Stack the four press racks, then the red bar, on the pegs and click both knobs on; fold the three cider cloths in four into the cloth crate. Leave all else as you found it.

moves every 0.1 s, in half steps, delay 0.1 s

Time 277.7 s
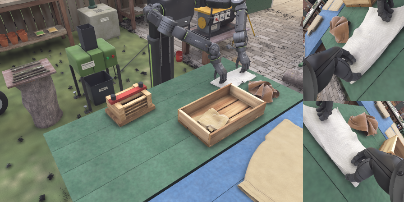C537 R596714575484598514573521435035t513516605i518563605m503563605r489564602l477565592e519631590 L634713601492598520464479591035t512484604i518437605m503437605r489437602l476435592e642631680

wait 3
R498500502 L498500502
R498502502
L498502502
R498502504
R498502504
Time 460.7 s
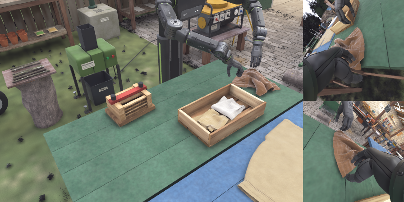C537 R614700565502600500599498511035t512516604i518563605m503563605r489564602l477565592e527636593 L657709609500600501533499594047t512490604i518431605m503430605r489430602l476428592e667635698

R490498490 L490498490 B498505500
L492498492 B499504500
R494498496 L492498496 B499503500
hold
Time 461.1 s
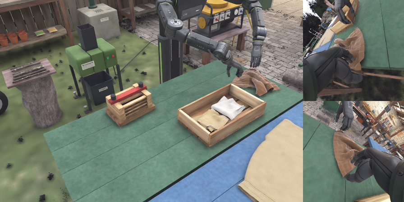C537 R614700565502600500599498511035t512516604i518563605m503563605r489564602l477565592e528636595 L657709609500600500533500594047t512490604i518431605m503430605r489430602l476428592e668635698

R496498498 L496498498 B500501500
L496498500
hold
R498498502
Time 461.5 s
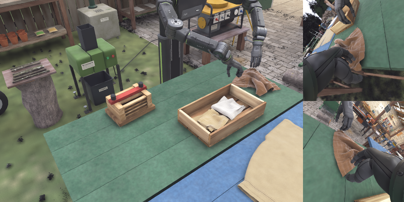C537 R614700564502600500599498511035t512516604i518563605m503563605r489564602l477565592e528636595 L656709608500600500533499594047t512490604i518431605m503430605r489430602l476428592e668635698

hold
hold
hold
L498502502494500502500t500501500i500499500l500499500
L498504504488500503500t500502500m500499500r500499500
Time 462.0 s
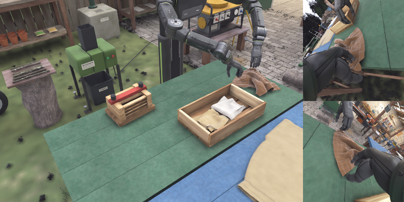C537 R614700564502600500599498511035t512516604i518563605m503563605r489564602l477565592e528636595 L656709608500600500533500594047t512490604i518431605m503430605r489430602l476428592e668635698

L500508506480498507500
L500512508474498509500i500498500r500498500l501499500
L500516506469498511500m500499500
L502516506467498510500t500501500m500499500l500499500
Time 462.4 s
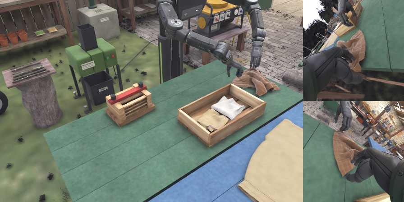C537 R614700564502600500599498511035t512516604i518563605m503563605r489564602l477565592e528636595 L656711608495599486532515594050t512492604i518429605m503429605r489428602l477426592e669641704

L500516504467498510500
L500518506467498510500t500501500m500499500l500499500
L498520504467500510500
L500520502467500510500t500501500i500499500m500499500r500499500
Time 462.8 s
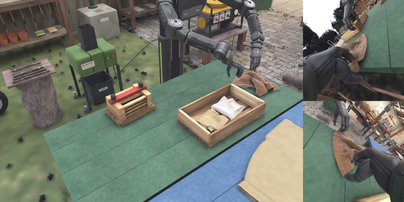C537 R614700564502600500599498511035t512516604i518563605m503563605r489564602l477565592e528636595 L656714608489594467530535589052t512493604i518428605m503428605r489428602l477426592e666653711

L498520500467500510500
L494522498467498510500
L492522498470498509500
L492518496474498507500
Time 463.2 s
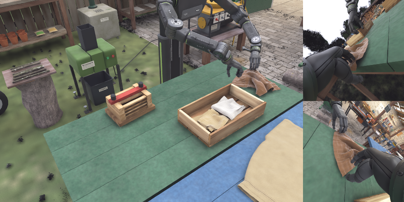C537 R614700564502600500599498511035t512516604i518563605m503563605r489564602l477565592e528636595 L655718607483585450527552581053t512493604i518428605m503428605r489427602l477425592e657668715

L494514496480500505500
L494510498486500503500
L494506500492500502500
hold
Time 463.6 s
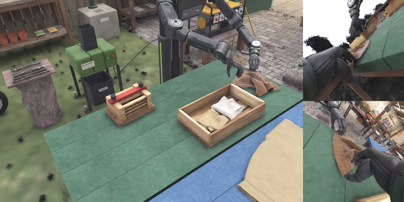C537 R614700564502600500599498511035t512516604i518563605m503563605r489564602l477565592e528636595 L655720606481579442525561575053t512493604i518428605m503428605r489427602l477425592e651674715

L498498500
hold
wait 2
L498504502
L496508502
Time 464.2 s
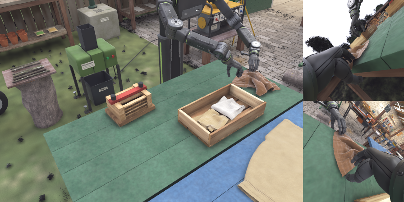C537 R614700564502600500599498511035t512516604i518563605m503563605r489564602l477565592e528636595 L654720606481579442525561575053t512493604i518428605m503428605r489427602l477425592e650674714

L496510502
L500506502t500497500i500503500m500503500r500503500l500502500
L502502504t501494500m500501500r500506500l500506500
L504498506t501487499i499507500m500504500
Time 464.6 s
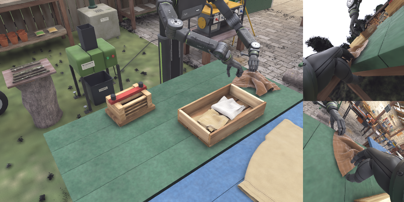C537 R613700564502600500599498511035t512516604i518563605m503563605r489564602l477565592e528636595 L654721606481579442525561575051t512491604i518427605m503427605r489430602l477428592e649675714

L506496508t500495500i499506500m500505500l500502500
L508494508t500496500m500507500r500505500l500504500
L508494508t500499501i500506500m500505500r500505500
L508492508t500497500i500508500m500507500r500505500l500506500
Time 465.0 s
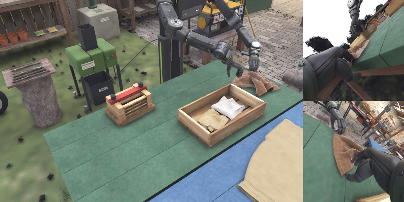C537 R614700564502600500599498511035t512516604i518563605m503563605r489564602l477565592e528636595 L655720607481579442525561575040t513484604i517432605m503432605r489435602l477434592e650674715

L508492508t500497500i500511500m500511500r500505500
L508490506t500495500i500512500m500512500r500505500l500506500
L506490504t500498500i500504500m500504500l500503500
L506492502t500492499i500503499r500504500l500504500
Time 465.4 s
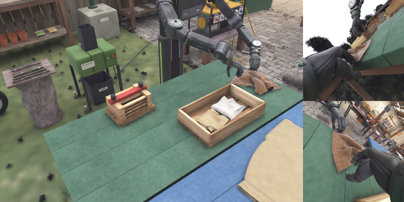C537 R613700564502600500599498511035t512516604i518563605m503563605r489564602l477565592e528636595 L657719607481579442525561575026t513480604i517441605m503441606r489441602l477439592e651674716

L504490502t500500501i500503500m500503500
L504488500t500496500i500504500m500505500r500505500l500505500
Lr500505500l500505500
Lt500496500i500505500m500506500r500506500l500506500
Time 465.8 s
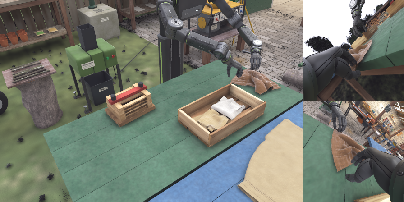C537 R614700564502600500599498511035t512516604i518563605m503563605r489564602l477565592e528636595 L658717607481579442525561575019t513477604i517445605m503445605r489446602l477444592e652673716

L498496502t500496500i500505500m500505500
hold
Lt500497499m500502499r500503500l500503500
Lt501487496i500507498m500504498r500505500l500505500
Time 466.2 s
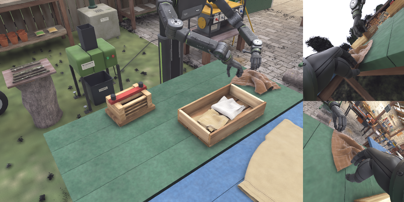C537 R614700564502600500599498511035t512516604i518563605m503563605r489564602l477565592e528636595 L658717607481579442525561575011t513473604i517450605m503449605r489450602l477448592e652673716

Lt502478491i500512495m500507497
Lt502477490i499512495m500507497
Li499510496r500502500l500502500
Lt502485493i499510496m501503499
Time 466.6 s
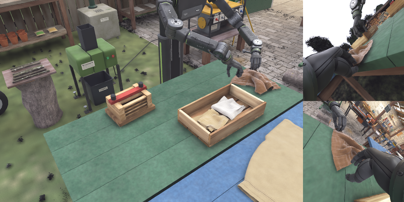C537 R614700564502600500599498511035t512516604i518563605m503563605r489564602l477565592e528636595 L658717607481579442525561575000t513464602i517452604m503454603r489455602l476453592e652673716

Lt501488495i500509497r500502500l500502500
Lt501492497i500508498m500502500
Lt502484493i500512496m500505499
L498496502t502482491i499513495r500502500l500502500
L500494502t502481491i499513495m500506498
Li499514494
Lt502481490r500501500l501501499
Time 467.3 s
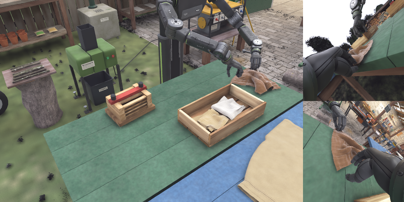C537 R614700564502600500599498511035t512516604i518563605m503563605r489564602l477565592e528636595 L658717607481579442525561575000t514464602i517453605m503455604r489458602l476456592e653673717

L498498502t502480490m501506497r500502500l501502500
hold
Ll500501500
hold
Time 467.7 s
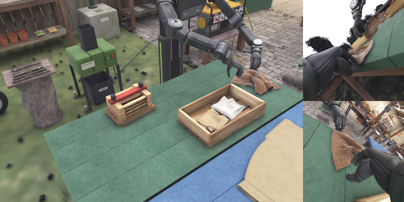C537 R614700564502600500599498511035t512516604i518563605m503563605r489564602l477565592e528636595 L658717607481579442525561575000t515463602i520453605m504455604r489459602l477458592e653673717

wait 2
L498494502
L498490502504500498500
L498482502508500498500e524476499
L500478502510500496500e532466500
L498474500512500497500e536460498
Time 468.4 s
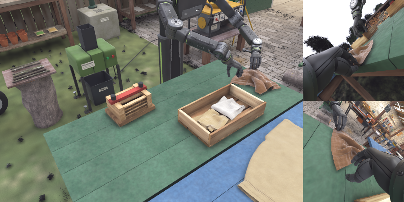C537 R614700564502600500599498511035t512516604i518563605m503563605r489564602l477565592e528636595 L657715607482581444526559577000t515463602i520453605m504455604r489459602l477458592e656670717

L498472502516500495500e538454496
L496470502520500493500e543444490
L496470500522500493500e543434484
L496472500520500493500
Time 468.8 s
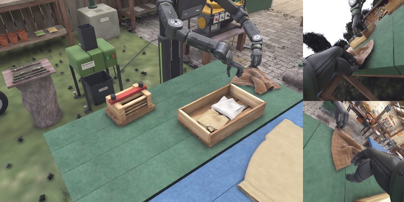C537 R614700564502600500599498511035t512516604i518563605m503563605r489564602l477565592e528636595 L657711608485587453527550582000t515463602i520453605m504455604r489459602l477458592e663660717

L498474502518500493500
L498478502516500495500
L500484502512500497500
L498490502
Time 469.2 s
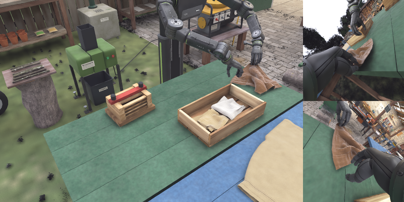C537 R614700564502600500599498511035t512516604i518563605m503563605r489564602l477565592e528636595 L657707608488592462529540587000t515463602i520453605m504455604r489459602l477458592e668651714

L498494502
hold
hold
hold
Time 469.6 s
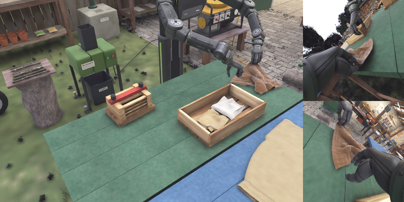C537 R614700564502600500599498511035t512516604i518563605m503563605r489564602l477565592e528636595 L657706608488593464529538588000t515463602i520453605m504455604r489459602l477458592e669650714

R506504510500496500500
R513510521500494500500
R523520531500488500500
R526524535500486500500
R526528537500484500500
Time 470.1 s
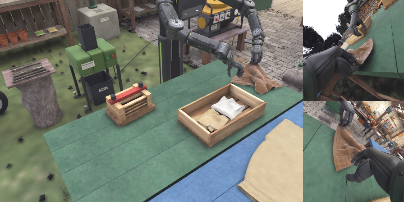C537 R616703567502600500599498516035t512516604i518563605m503563605r489564602l477565592e531639596 L657706608488593464529538588000t515463602i520453605m504455604r489460602l477458592e668650714

R523526531500484500500
R517526523500486500500
R509524516500488500500
R504524510
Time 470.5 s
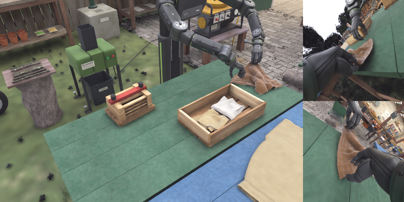C537 R620708572501600500597499525035t512516604i518563605m503563605r489564602l477565592e536642599 L657707608488593464529538588000t515463602i520453605m504455604r489460602l477458592e668650714

R502522506
R500522504
R500520502
R500518504
